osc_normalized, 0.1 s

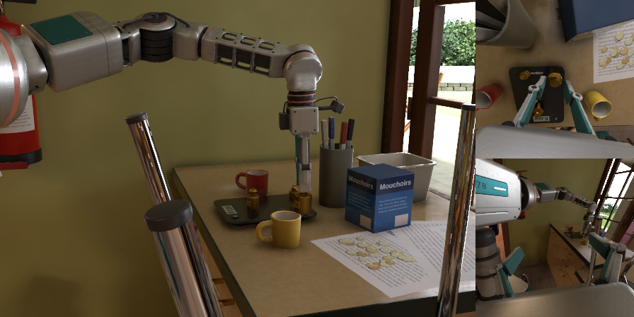R 467 -67 272, -39 92 -7, 85 39 37, 144. L 528 735 93, 4 3 -100, 52 -85 0, 43. Camera 970 -325 421, -49 84 -23, 86 50 0

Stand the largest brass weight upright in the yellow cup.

[0.000, 0.000, 0.000, 0.000, 0.000, 0.000, -1.00, 0.001, 0.000, -0.004, 0.000, 0.000, 0.000, 0.41]
